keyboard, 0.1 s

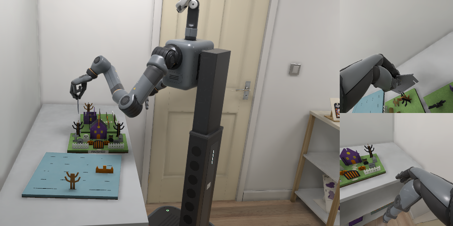R -139 686 2140, -19 85 -50, -86 10 50, 96, tips 17 -13 122, 29 106 123, 6 107 125, -18 107 121. L -448 540 1765, -7 100 -3, 96 7 28, 0, tips 16 -40 123, 24 -53 125, 6 -54 124, -14 -43 56. Base. Camera 764, 3 32 95, 100 -9 0

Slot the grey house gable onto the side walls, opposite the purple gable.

L> d1 f1 w24 e1
